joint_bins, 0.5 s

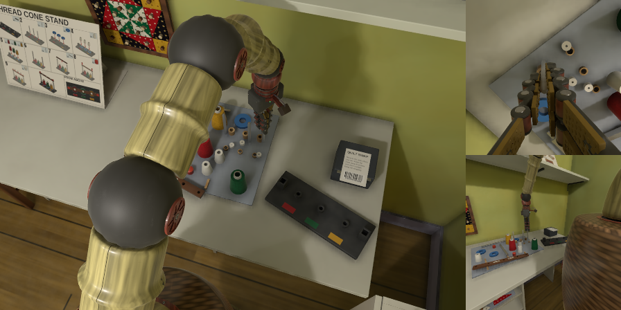R joints 29 46 25 71 0 38 -60, 623 -332 951, -1 0 -100, -51 86 0, 6. Torso joints 412. Base. Camera -16 -197 1931, 49 -2 -87, -13 -99 -4

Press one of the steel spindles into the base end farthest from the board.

150 103 137 153 128 119 160 0 128 128 128 128
